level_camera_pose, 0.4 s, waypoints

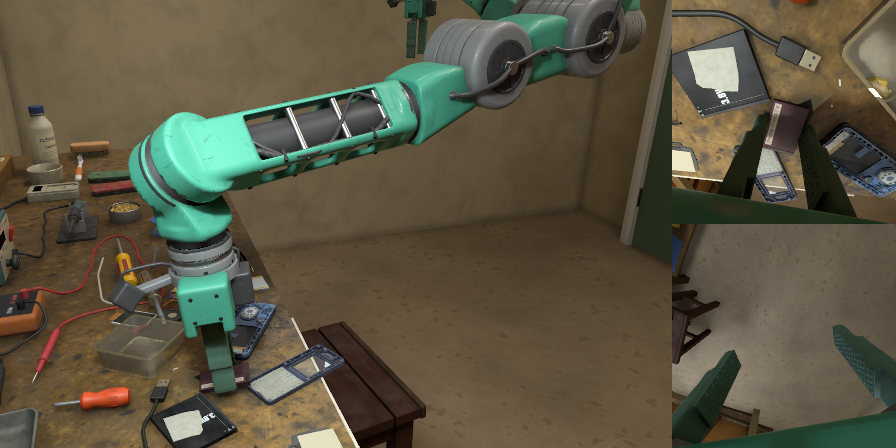R 220 154 1653, 0 100 0, 37 0 93, 104. L -121 394 530, 9 100 -1, -18 2 98, 33. Base. Camera 1160, 0 37 93, 100 0 0
R555539663500600500537500593104 L470599383509600499482502598033 B500500500

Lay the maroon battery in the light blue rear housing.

L470591385508600501470502595030
